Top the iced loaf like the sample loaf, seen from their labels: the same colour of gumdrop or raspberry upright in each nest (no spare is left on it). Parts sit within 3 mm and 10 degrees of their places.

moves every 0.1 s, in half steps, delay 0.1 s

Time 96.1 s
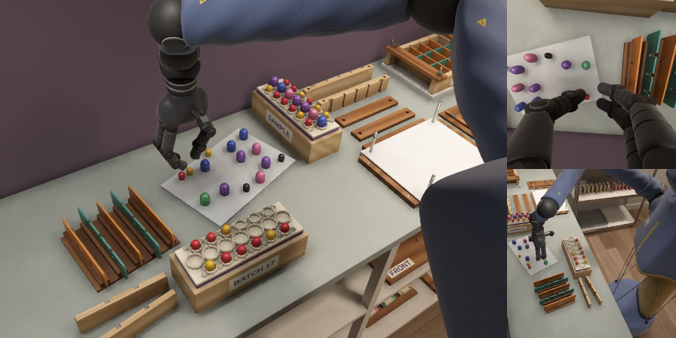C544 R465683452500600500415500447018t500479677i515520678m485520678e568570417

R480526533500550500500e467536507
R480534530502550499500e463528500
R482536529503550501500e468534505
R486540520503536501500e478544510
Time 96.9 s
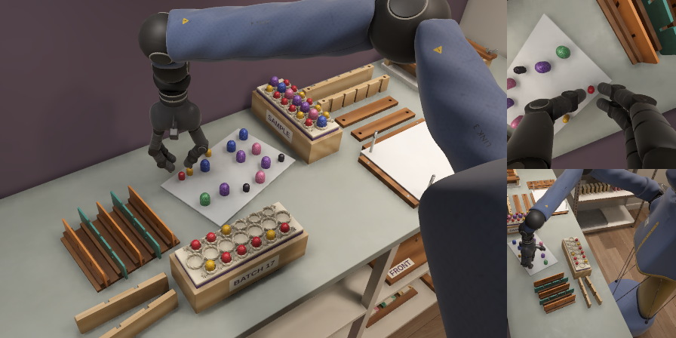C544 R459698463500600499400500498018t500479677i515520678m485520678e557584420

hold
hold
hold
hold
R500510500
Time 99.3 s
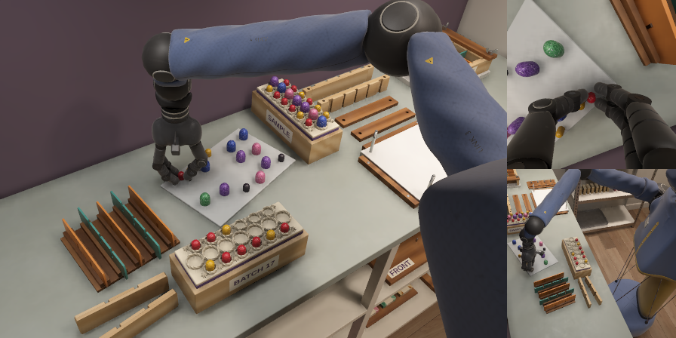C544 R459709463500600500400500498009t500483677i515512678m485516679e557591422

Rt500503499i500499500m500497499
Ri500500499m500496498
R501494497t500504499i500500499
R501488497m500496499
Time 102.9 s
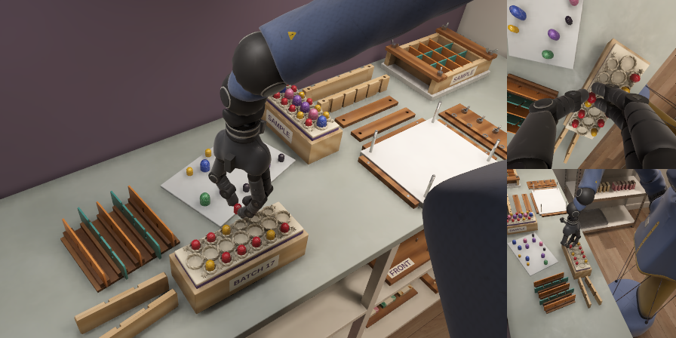C544 R495680415499600500586501450006t500484677i515509677m485516679e589532394

hold
R498502497
hold
hold
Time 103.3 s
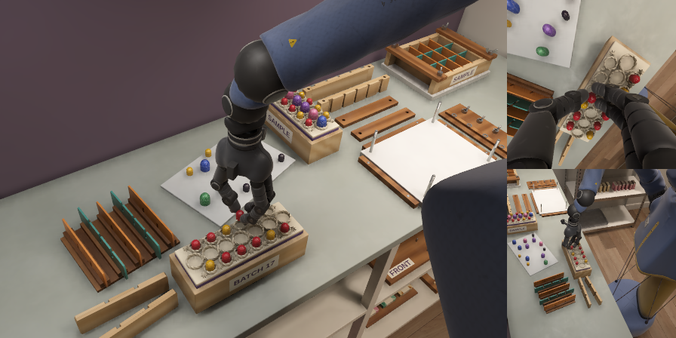C544 R497683413500600500588500452006t500484677i515509677m485516679e588533395

hold
R500506500
R502514499
R501516497
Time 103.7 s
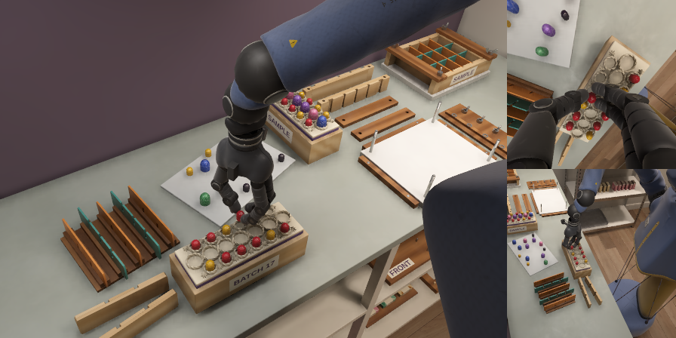C544 R497684413500600500588500452006t500484677i515509677m485516679e588534395

R501514497
R499508498
R499504498
hold
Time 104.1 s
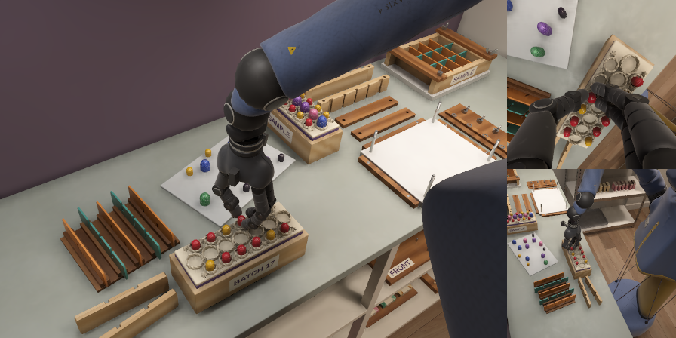C544 R497687413500600499588500452006t500484677i515509677m485516679e588536397

R498500497
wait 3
Rt500501499m500498499
Rt500500501m500499500
Rt500498500i500502500m500502500
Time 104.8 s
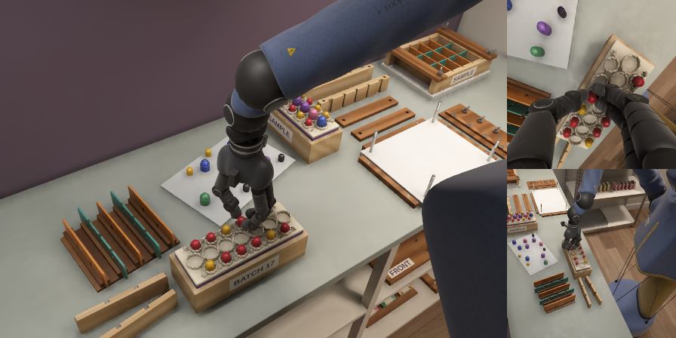C544 R497688413500600500588500452006t500484677i515509677m485516679e588536397

Rt500497500i500503500m500503500
Rt500496499i500505500m500504500
Rt500496500i500508501m500504500
Rt500498500i500507501m500501500
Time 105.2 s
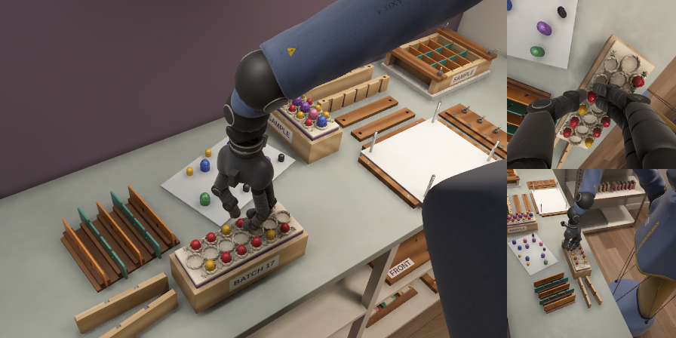C544 R497688413500600500588500452010t500481677i515511677m485518679e588536397

Ri500505501
Ri500503500m500499499
hold
hold
R499482498
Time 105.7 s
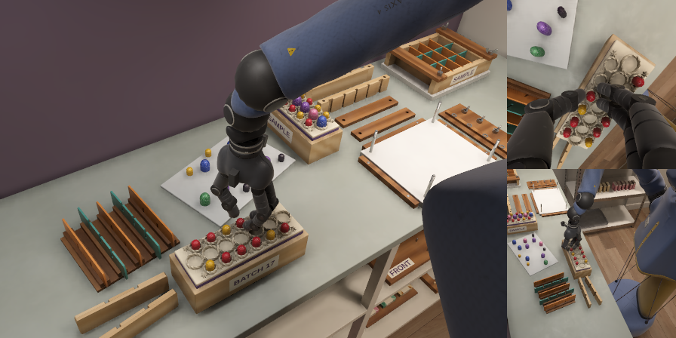C544 R497688413500600500588500452018t500479677i515519678m485520678e588536397

R498466504
R491456521
R485456546e494490490
R475470577e478504499
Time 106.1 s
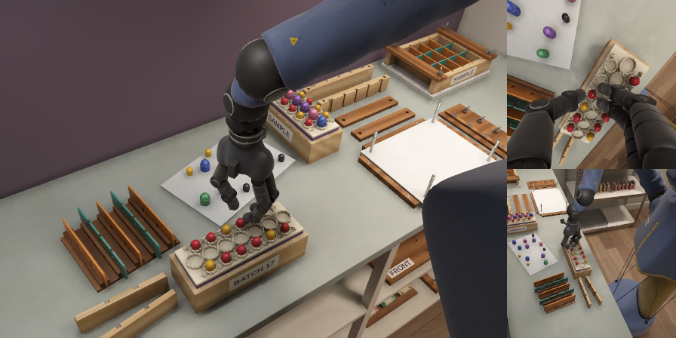C544 R497682415500600500588500452018t500479677i515519678m485520678e589534395

R466484601e463520512
R464494613e461538529
R463498616e468556544
R465504615e463564549
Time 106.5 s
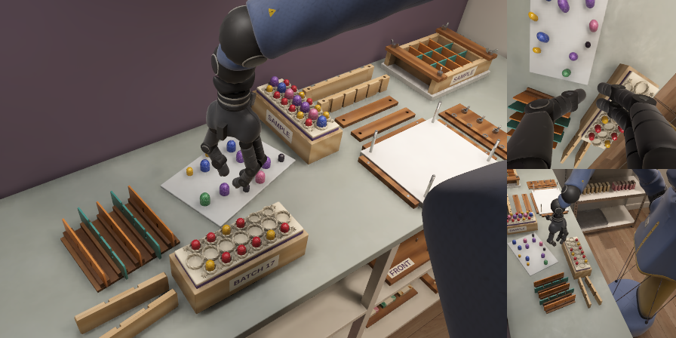C544 R490678436500600499588499452018t500479677i515519678m485520678e583537397

R466508614e459570549
R464516613e451576547
R463526609e444584544
R467534600e446590543
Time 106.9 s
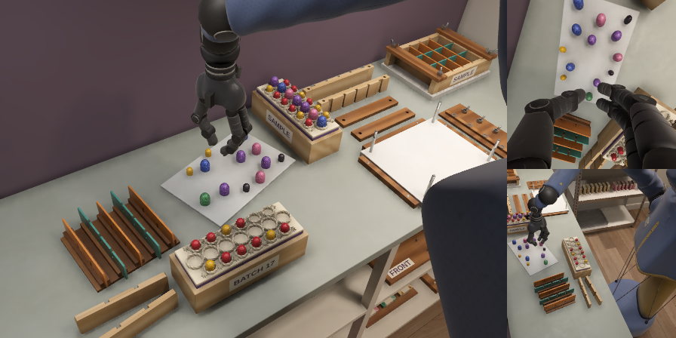C544 R483680462500600498588499452018t500479677i515519678m485520678e574552407

R470542589e452600544
R478546570e458596540
R483548551e465586532
R487546533e476574526
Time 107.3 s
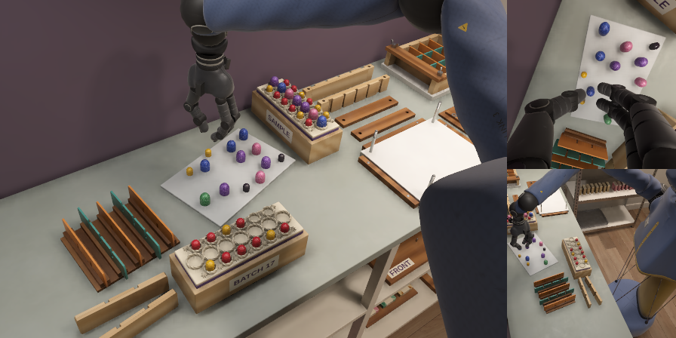C544 R477689483500600498588499452018t500479677i515519678m485520678e563571416

R490540519e480556518
R495528507
R498518501
hold
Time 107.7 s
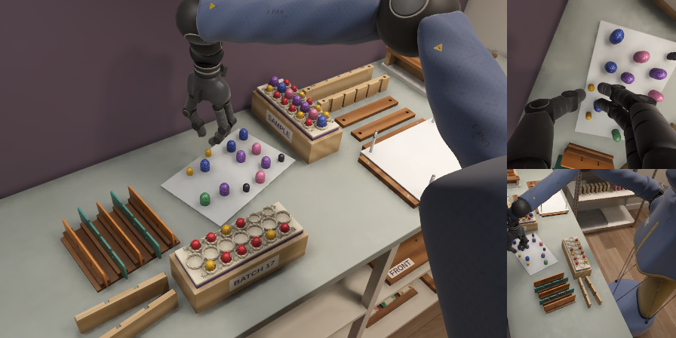C544 R475698488500600499588500452018t500479677i515519678m485520678e560582420

hold
hold
hold
hold
R501512497
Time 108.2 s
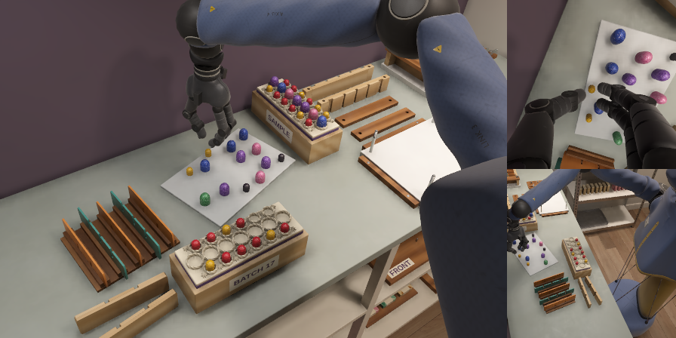C544 R475699488500600500588500452018t500479677i515519678m485520678e560582420

R501524497
R501532497
R499530498
R499526498
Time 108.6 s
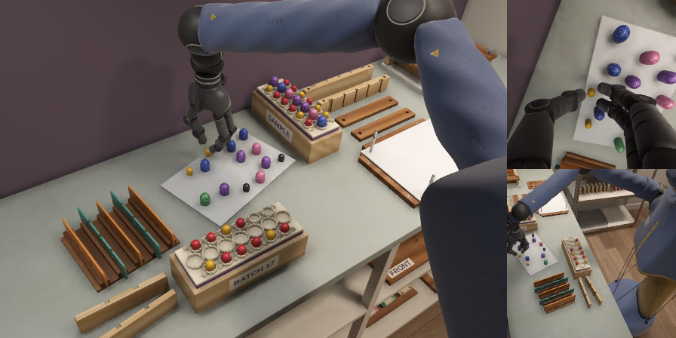C544 R475705488500600500588500452018t500479677i515519678m485520678e560585421

R500520496
R500514496
R499508498
hold
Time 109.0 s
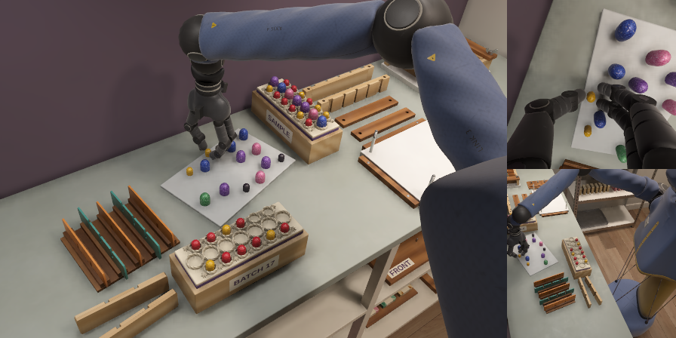C544 R475709488500600500588500452018t500479677i515519678m485520678e560588422

hold
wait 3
Rt500506500i500495500m500495500
R498496497
Rt500506500i500495500m500495500
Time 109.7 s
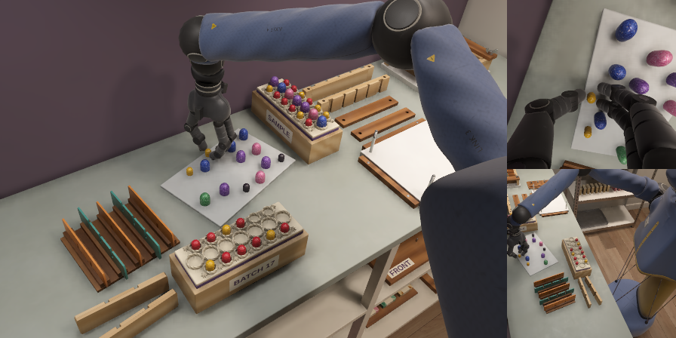C544 R475709488500600500588500452018t500479677i515519678m485520678e560588422

Rt500501500i500495500m500499500
Ri500495500m500500499
Rt500500499i500495500
Ri500495500
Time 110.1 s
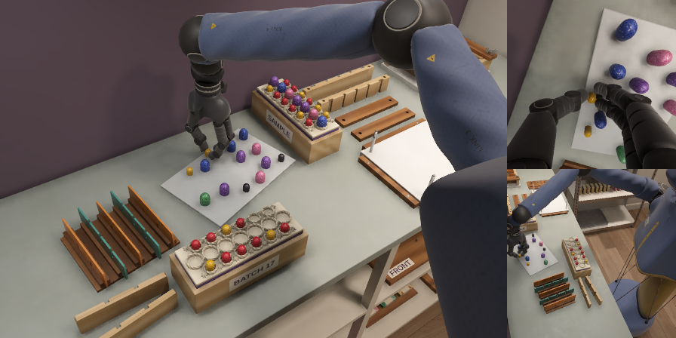C544 R475709488500600500588500452009t500483677i515512678m485517678e560588422

Rt500503499i500499500m500498500
R499496498t500504499i500500499
R499492498
R499488498m500496499
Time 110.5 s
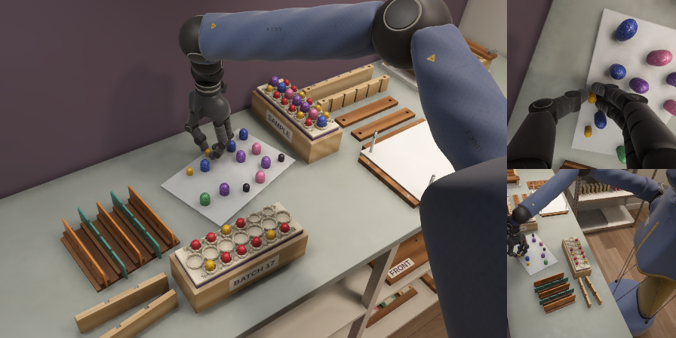C544 R475709488500600500588500452006t500484677i515509678m485518678e560588422

R501478497
R500464496
R502444487
R508428474
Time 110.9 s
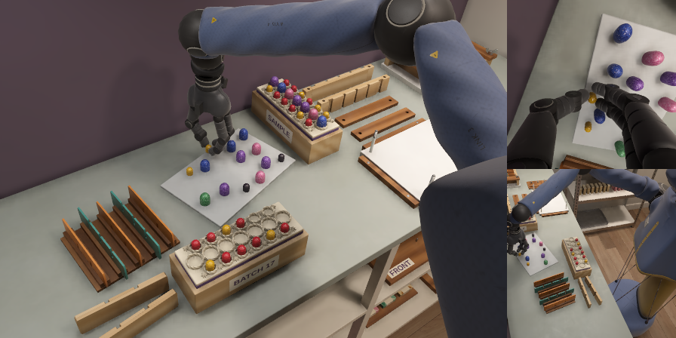C544 R475706489500600500588500452006t500485676i515509677m485518679e561585421

R519420450
R529420426
R538430409
R541444398
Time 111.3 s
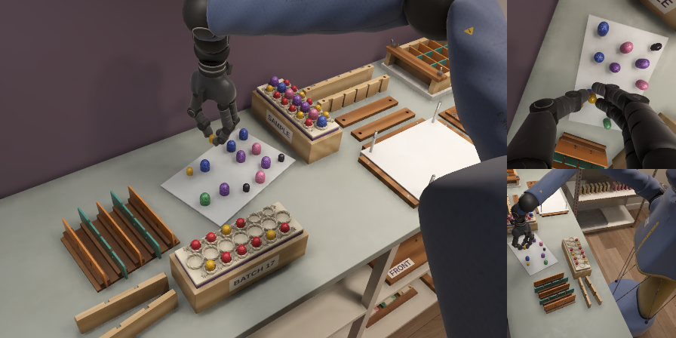C544 R479688478500600501588501452006t500485677i515509677m485518679e571572419

R543460390e575454489
R545470386e572462489
R546482383e569474492
R544492384e563484496
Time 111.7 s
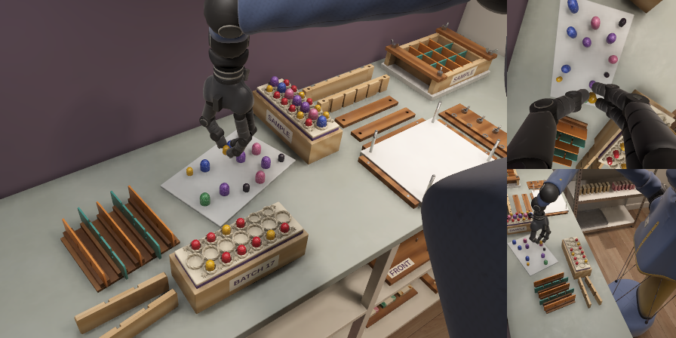C544 R489679455499600501588501452006t500485677i515509677m485518679e589560416

R541496391e556490498
R539500399e547494498
R534506411e538498501
R528510424e527502503
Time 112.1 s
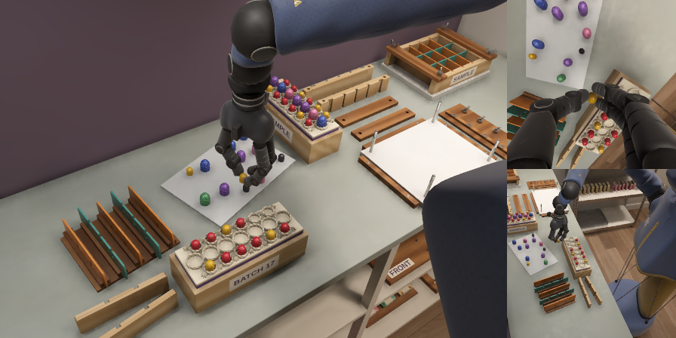C544 R499678432499600501588501452006t500485677i515509677m485518679e603556414

R520516442
R513520458
R507518475
R503514489
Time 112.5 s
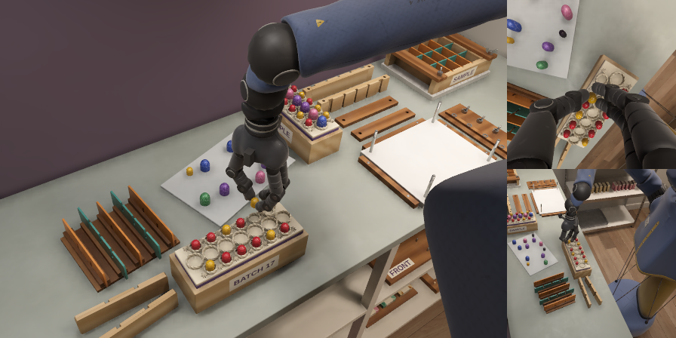C544 R504681419500600501588501452006t500485677i515509677m485518679e607556415

R500508496
hold
hold
hold
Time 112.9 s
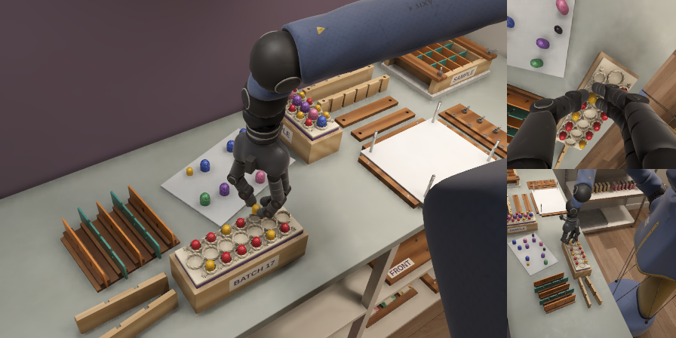C544 R504683418500600500588500452006t500485677i515509677m485518679e607558415

hold
R497506499
R496514500
R497516499
R499514498
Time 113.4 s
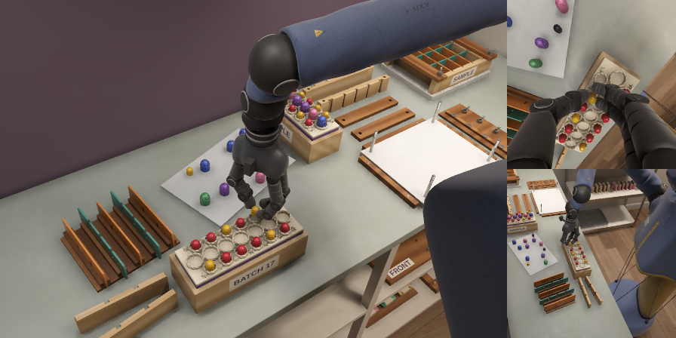C544 R504686418500600500588500452006t500485677i515509677m485518679e607559416

R498510497
R498506497
hold
hold
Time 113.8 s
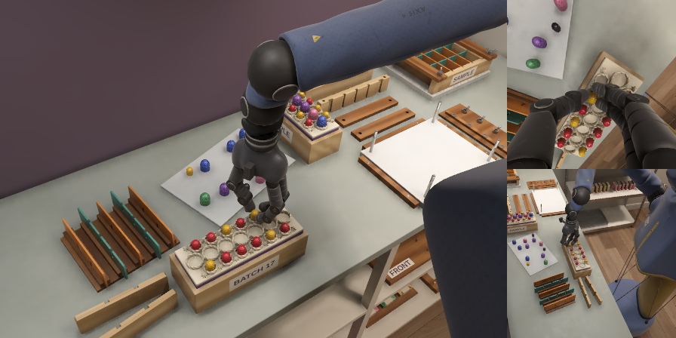C544 R504688418500600500588500452006t500485677i515509677m485518679e606561417

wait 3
Rt500501500m500498499
Rt500501500m500499500
Rt500498500i500502500m500502500
Rt500497500i500503500m500503500
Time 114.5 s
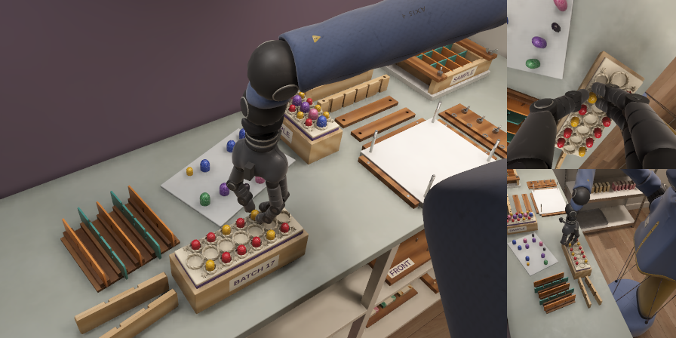C544 R504688418500600500588500452006t500485677i515509677m485518679e606561417

Rt500496500i500505500m500504500
Rt500496500i500505500m500504500
Ri500507501m500500499
hold
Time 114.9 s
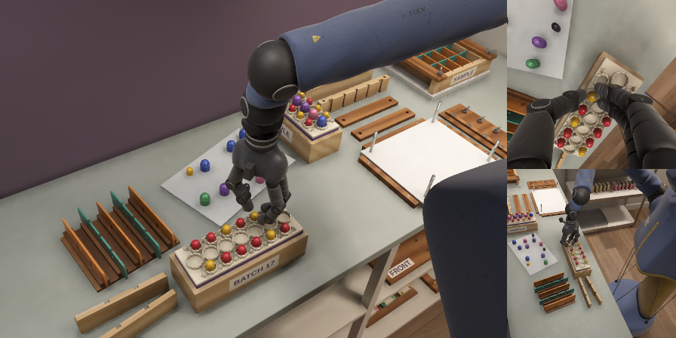C544 R504688418500600500588500452015t500480677i515514677m485522679e606561417

Rm500498500
hold
Ri500501500m500499500
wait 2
R497482499
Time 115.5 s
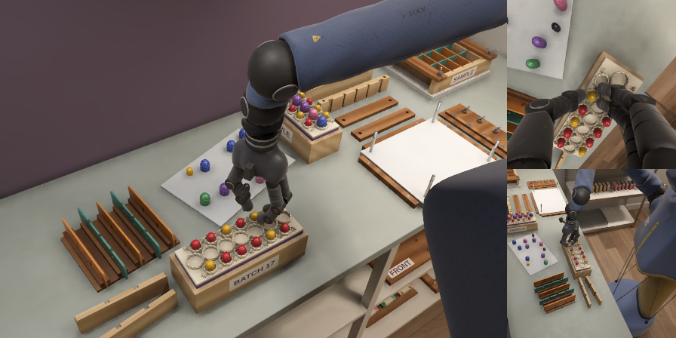C544 R504688418500600500588500452017t500479677i515519678m485520678e606561417

R495466503500502500500
R484456516500508500500
R470454536500516500500e478484490
R448468562500528500500e454498496
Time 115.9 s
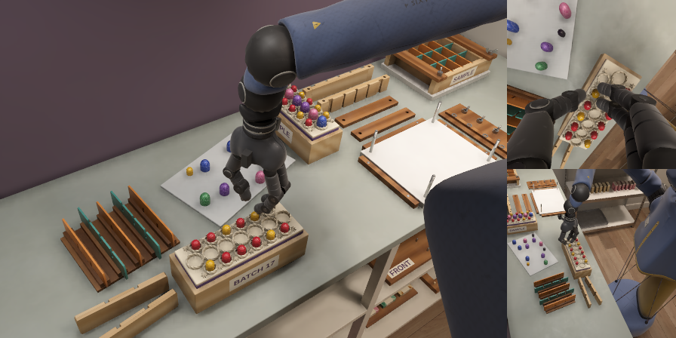C544 R502681421500600500585500448017t500479677i515519678m485520678e606558416

R432484583502538499500
R425498594502546499500
R424502597502550499500
R428512595503552501500
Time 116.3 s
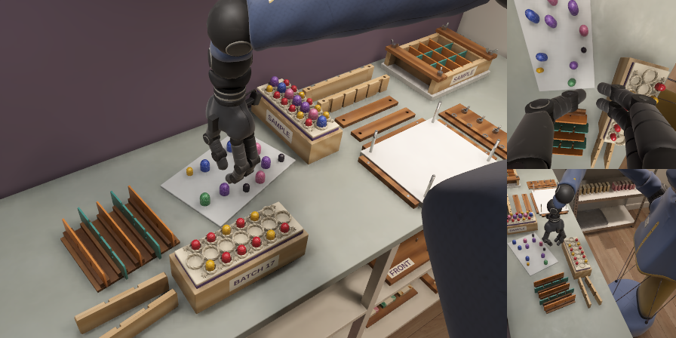C544 R487678440500600499566499425017t500479677i515519678m485520678e593560416

R427520590503552501500e413550513
R434534582503546501500e414554510
R441544573503540501500
R455550558503534501500
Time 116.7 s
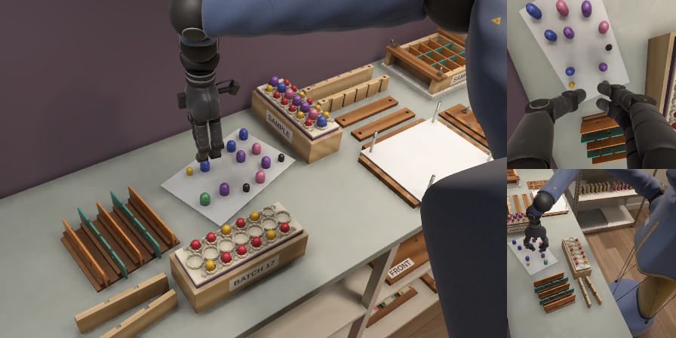C544 R472684460500600498534498406018t500479677i515519678m485520678e574570419

R467552542504526500500
R478548526504516500500
R486542512
R494530506503502501500
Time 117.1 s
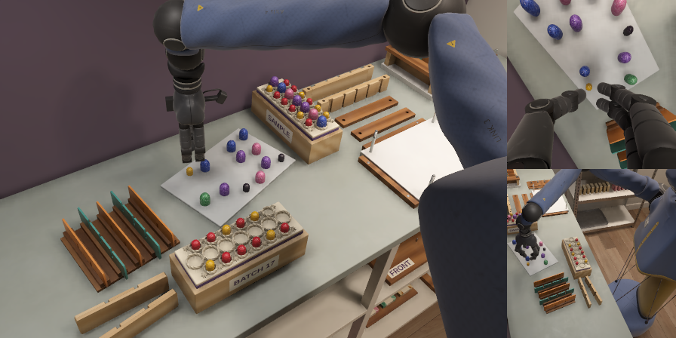C544 R466695468500600499518499402018t500479677i515519678m485520678e563582421

R498518501
hold
hold
hold
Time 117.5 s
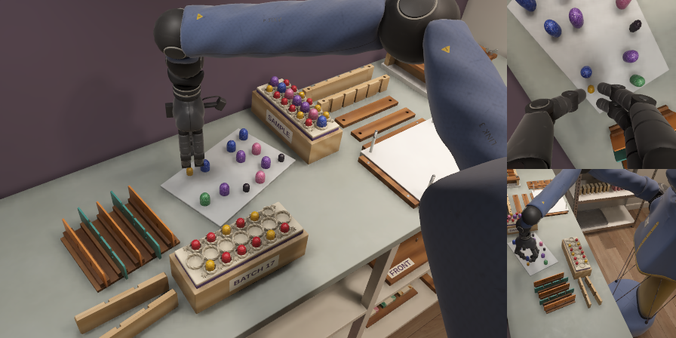C544 R465699469500600500518500402018t500479677i515519678m485520678e562585422

hold
hold
R499512498
R499524498
R499530498
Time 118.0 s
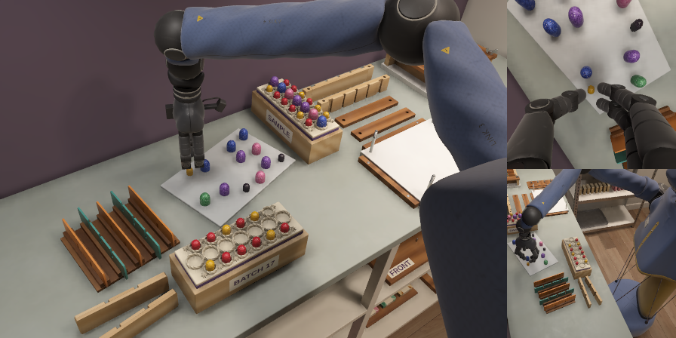C544 R465700469500600500518500402018t500479677i515519678m485520678e562586422

R499530498
R501526497
R501520497
R499514498
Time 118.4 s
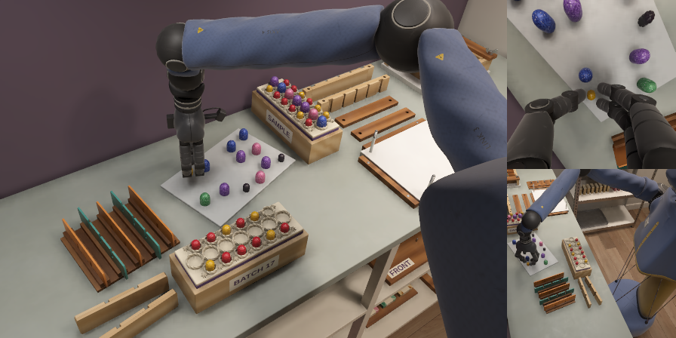C544 R465707469500600500518500402018t500479677i515519678m485520678e562590423

R499508498
hold
hold
hold
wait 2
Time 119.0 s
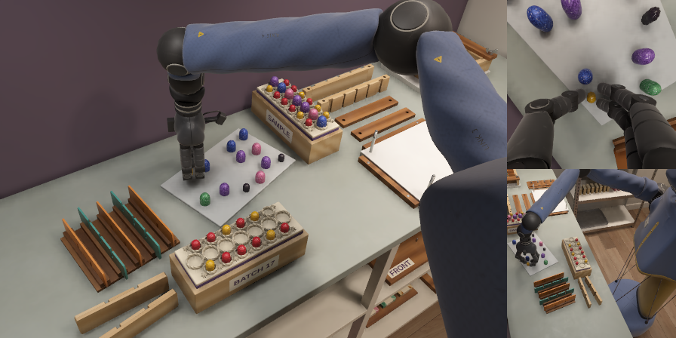C544 R465709469500600500518500402018t500479677i515519678m485520678e562592424

Rt500506500i500495500m500495500
hold
R500496496t500506500i500495500m500495500
Rt500501500i500495500m500500499
Ri500495500m500500499
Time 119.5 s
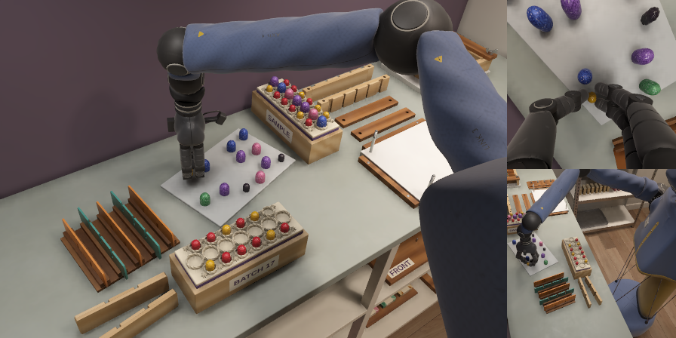C544 R465709469500600500518500402009t500484677i515515678m485517679e562592424

R499498498i500495500
Rt500500499i500495500
Rt500504499i500499500
Ri500500499m500498499
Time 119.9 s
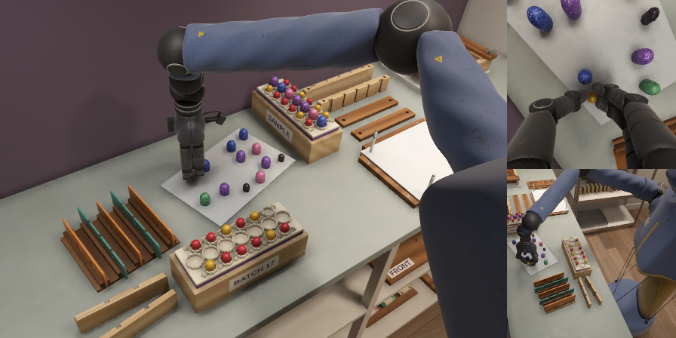C544 R465709469500600500518500402007t500483677i515509678m485518678e562592424

Rt500504499
Rm500497499
Rm500496499
hold
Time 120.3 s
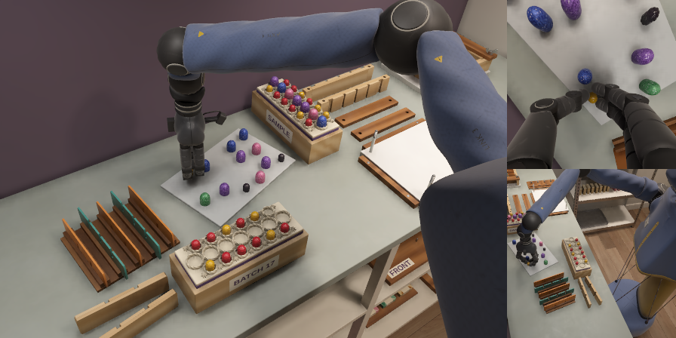C544 R465709469500600500518500402005t500486677i515509677m485518678e562592424

hold
R499494498
R499488498
R499476498
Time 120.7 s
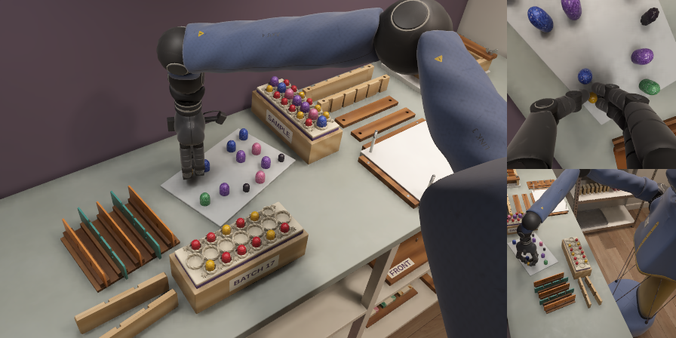C544 R465708469500600500518500402005t500486677i515509677m485518678e562591424

R500462496
R506442490500494500500e505464488
R516424479500486500500
R535414461500474500500
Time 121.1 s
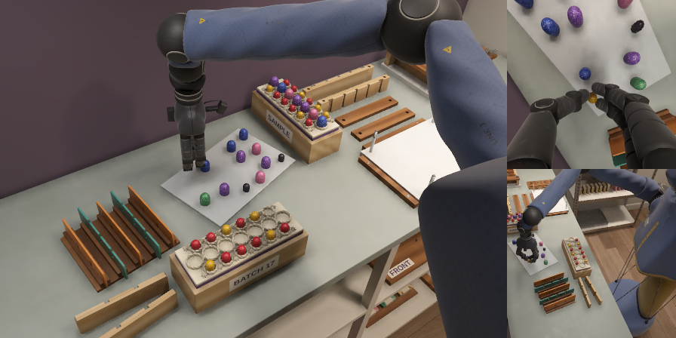C544 R466699468500600500521500402005t500486677i515509677m485518678e563586422

R554416441500462500500
R571426427497454499500
R580442419497450499500
R584462413497448499500e593444486
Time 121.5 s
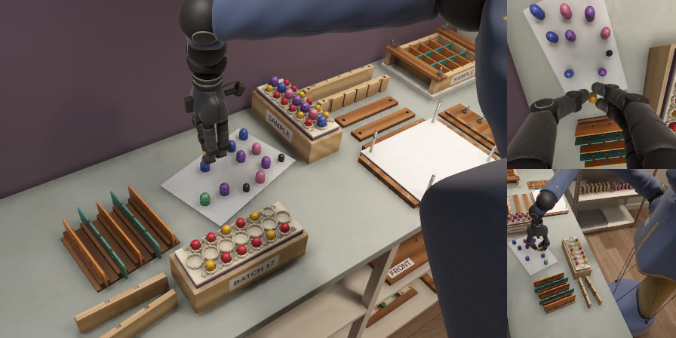C544 R480682455499600501549501413005t500486677i515509677m485518678e579570419

R586478409499448498500e589452483
R583490411499452498500e584466486
R577496417496458498500e577478490
R567502429496466498500e565486493
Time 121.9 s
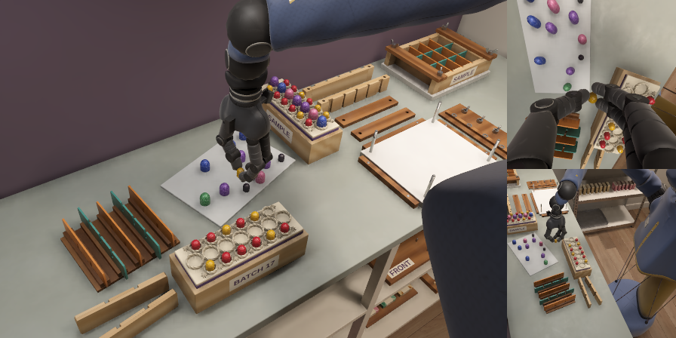C544 R496678438499600502575502434005t500486677i515509677m485518678e600558415

R556508440497474499500e554494494
R542514453497484499500
R530520464497490499500
R516520479
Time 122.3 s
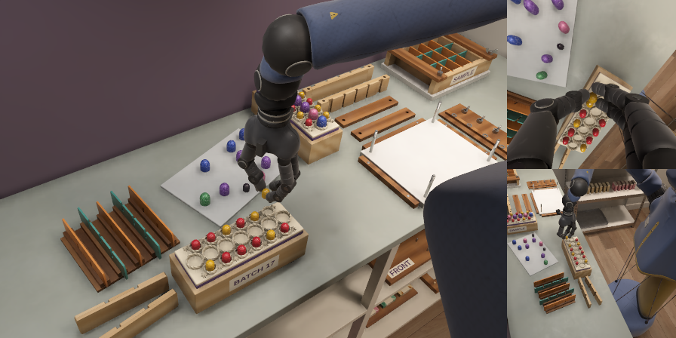C544 R510680424499600501587501451005t500486677i515509677m485518678e613555413

R506516490
R500508496
hold
hold
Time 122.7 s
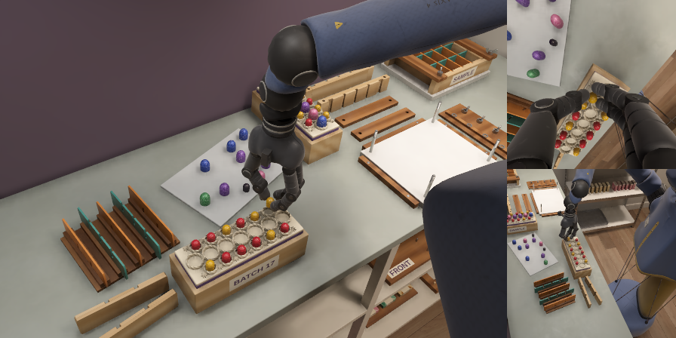C544 R512683422499600500588500452005t500486677i515509677m485518678e615557415

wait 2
R497506499
R496514500
R496516500
R497514499
